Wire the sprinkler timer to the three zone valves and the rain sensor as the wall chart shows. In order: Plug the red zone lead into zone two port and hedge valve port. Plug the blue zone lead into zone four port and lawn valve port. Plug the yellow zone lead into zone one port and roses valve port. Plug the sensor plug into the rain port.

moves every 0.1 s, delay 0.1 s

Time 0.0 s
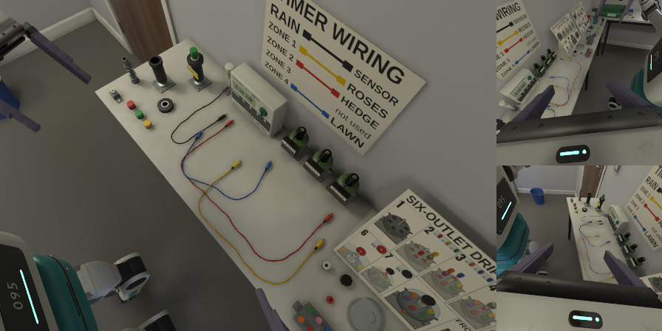C566 R495620242470566569591497542128e493627144 L415616333572558462459492409128e321637351

hold
B505500505
B518500516
B532501528
L502502503 B537501532
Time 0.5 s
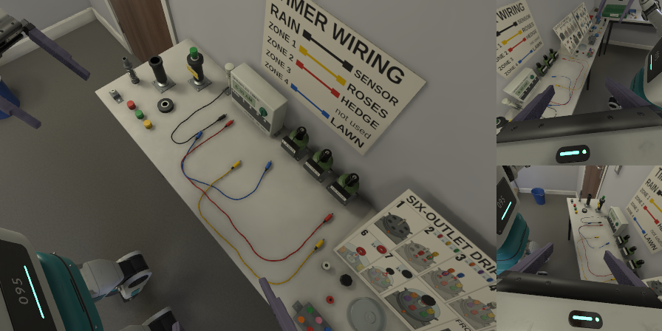C566 R498620247468565568589496545128e498627148 L415616336573558465462492408128e321637351

B531501527
B516500514
hold
L499499497
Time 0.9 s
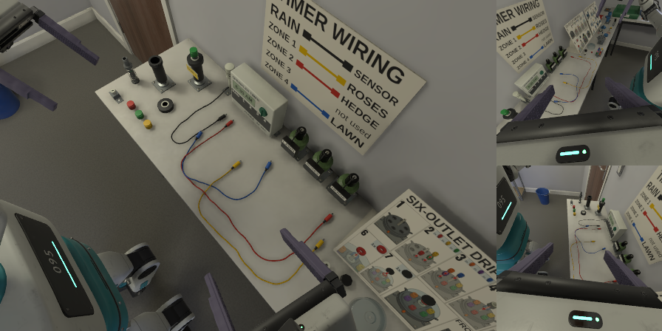C566 R506620263463566566586497551128e514627166 L417617346575558469468492406128e322637354

hold
hold
hold
hold
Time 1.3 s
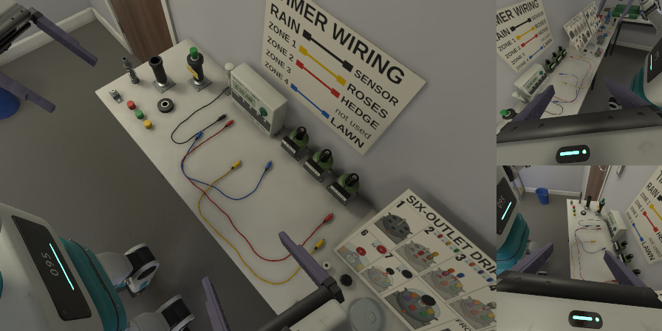C566 R505620262463566566586497551128e513627165 L417617345575558469468492406128e322637354

hold
hold
R505507504499503500491 L506507504499497500493
R511515508499507500475 L513515508498493500480
R517523513499511501500 L521523513497490500500
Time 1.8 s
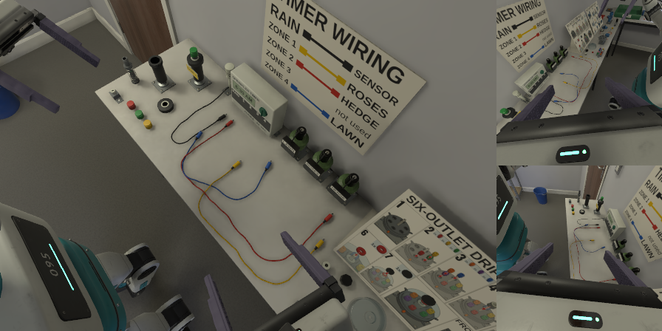C566 R507622263466566567588497548128e513627165 L419619346576558471471491405128e323638354

R521529516498515501460 L526528516496487500465
R524532517497516501471 L529532518496486500500
R525533517497517500476 L529533520496485500484
R525534518497517500500 L530534520495484500500
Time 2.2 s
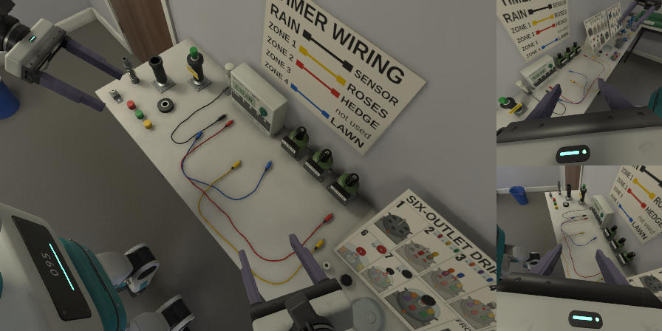C566 R516635269480568570596500528074e512630162 L431632353580557483490485402083e325647354

R525533518498517500486 L530534520495484500485
R525533517498517501500 L530534520496484500500
R525534517497517501489 L529534520496484500487
R525534517497517500500 L529534520496484500500e508497506
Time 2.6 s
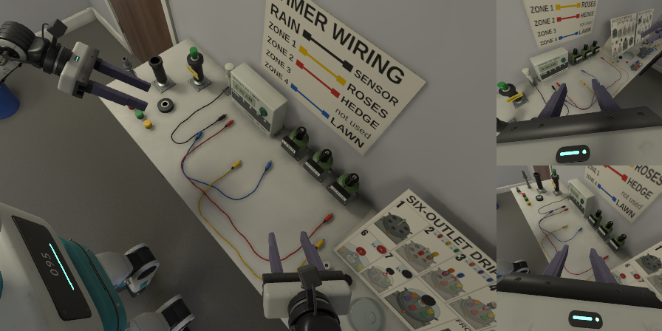C566 R528650277497571570600502502044e512633163 L444647361582557498514478403054e325648354

R524533517498517500492 L529535520497485501490e520515509
R525533516498517500500 L529535519498486503500
R525534516497517500496 L529536518498486505493
R525534516497517501500 L528536518499487506500
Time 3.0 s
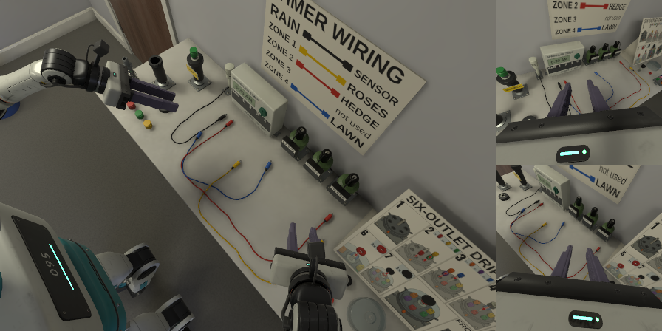C566 R539665284515574566597502476031e514636168 L457663369579560513535474410034e334653357

R525534516498517501500 L527537518501488508497
R524533515498517500500e505507523 L527537517502489510500
R524533515497517500497 L527537516502489511500
R524532515497517500500 L526537515502490512500
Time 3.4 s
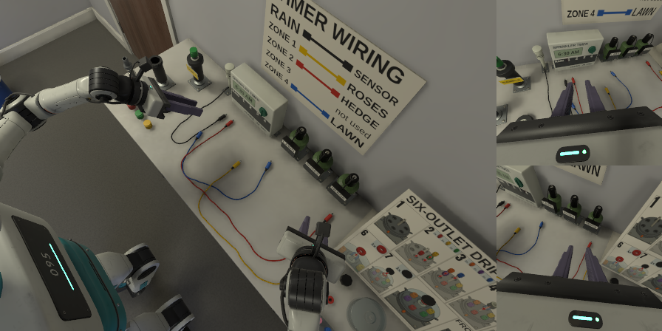C566 R550680291529577557588502452028e517640178 L470679376567569527553481417030e354664359

R523533514497516500500 L524536514503491513496
R521529512498514500500 L521531512503492512500
R517523510499512500500 L517525510502494509500
R512516507499509500500 L511517507502496506500
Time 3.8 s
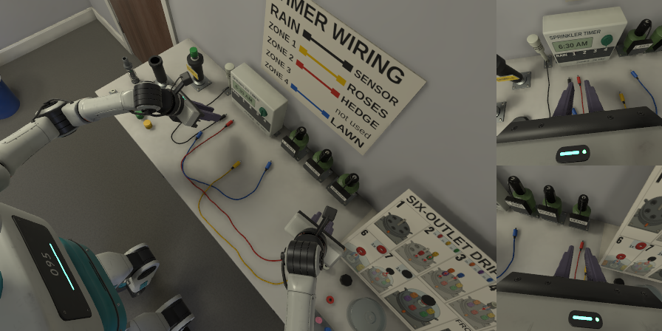C566 R560694297540579546574501433028e519645191 L480694382550578538565495424026e375668357

R507511505499506500500 L507510505501497504500
R504506502 L504506503500498502500
R503503501500501500500 L502503501500499501500
R501501501500501500500 L501501500
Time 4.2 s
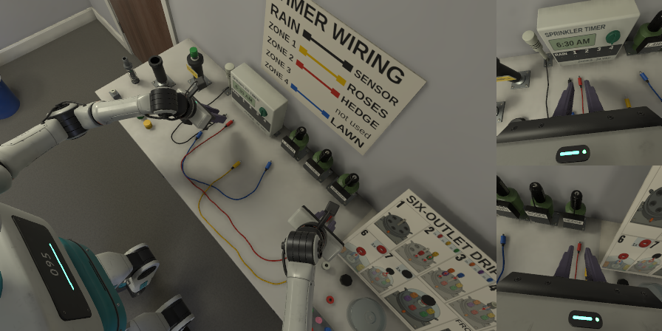C566 R563698298544580542569500428028e518647196 L483698384543581540569499427026e382668356

hold
hold
hold
R503507502500500500497 L502508503
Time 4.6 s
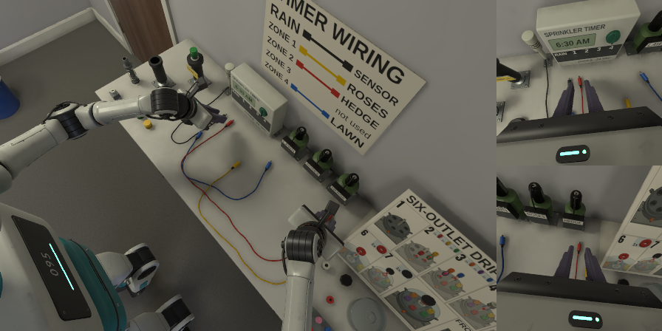C566 R563699299544580541568500427028e518648197 L483698384543581540569500427026e383668356

R506516505500501500495 L506517506501499500497
R509525509 L509525508501498500500
R510528511500502500500 L511528509
R510526509 L509527509500499500500
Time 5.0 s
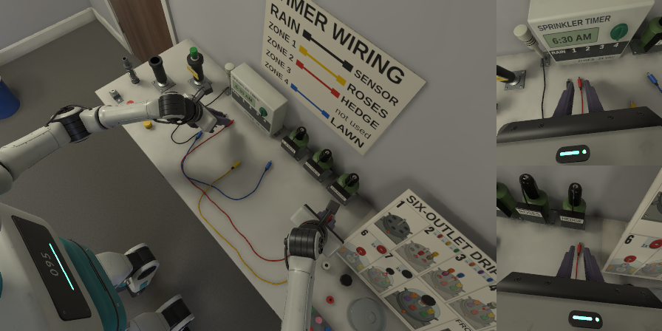C566 R566707301544580541567500426023e518650200 L486707386542580542570500429026e384670354

R507523507501501499500 L507523507
R505516504 L505516505
R502510502 L503509503
R501505502 L501505501
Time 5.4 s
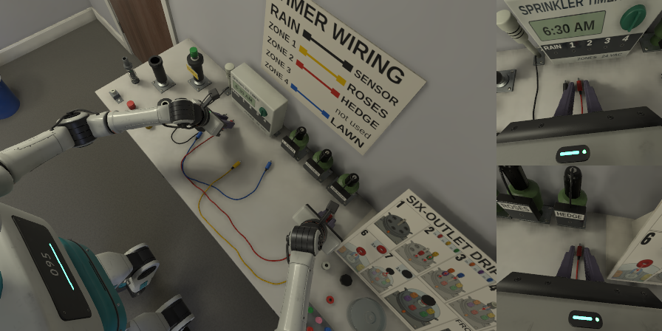C566 R569715304545579541566500425023e516655205 L489716389542580542570500429023e387672352

R501503501 L501503500
R501502500
hold
hold
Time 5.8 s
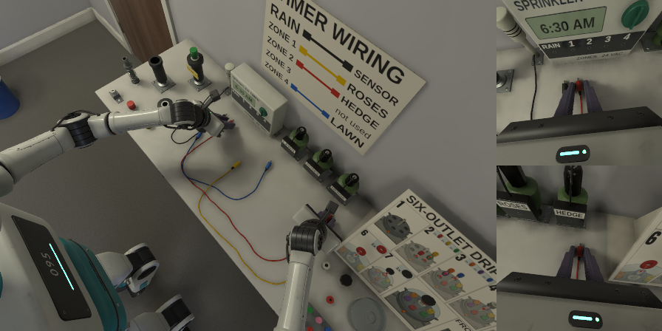C566 R570717304546579541566500425023e516655206 L490717389542580542570500429023e387672352

R500499500
hold
hold
hold
R500499500
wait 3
R500500500500500500477 L500501500500499500477
hold
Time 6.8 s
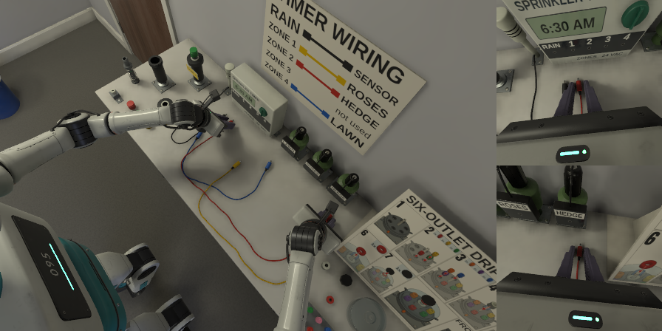C566 R570717304546579541566500425023e516655206 L490717389542580542570500429023e387672352

L500500500
hold
hold
hold
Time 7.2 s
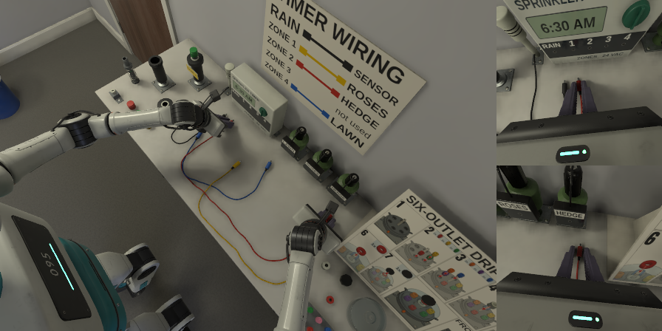C566 R570717304546579541566500425023e516655206 L490717389542580542571500430012e387673351

hold
hold
R499495500 L500495499
R498485499 L499485498500501500500
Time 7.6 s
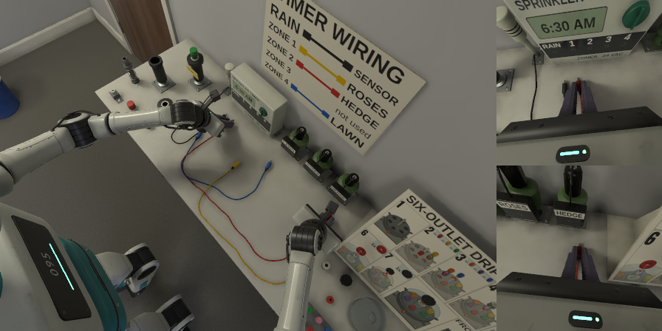C566 R570717304546579541566500425011e516655206 L490717389542580542571500430012e387672351

R495472498 L499473495
R489463498e506482494 L499463490500502500500
R486464503 L505464489500502500500
R488473510499499500500 L516472493500503500500
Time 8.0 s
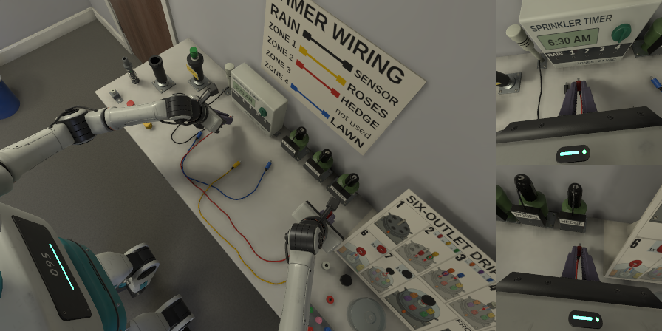C566 R567705304546579541566500425011e518650203 L489706387543580542570500428012e387669354

R495489516 L523488500
R506505517 L524506510500502500500
R510513514 L519515513
R507513509 L512513509
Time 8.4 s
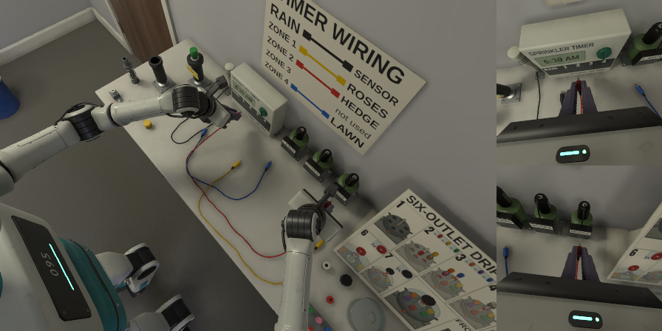C566 R565700309545580540567500426011e517648209 L498700387544580540567500426012e396665353

R504509505 L507509504
R502505503 L503505502
R501503501 L501503501
hold
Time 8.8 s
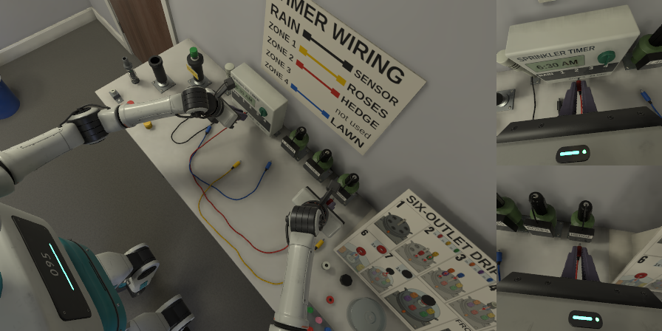C566 R568704312545579541567500426011e516649213 L501704389545580540567500426012e399665351

hold
L500500500
hold
R501500502 L501500502
R503500504 L504500504
R504500505 L505500505
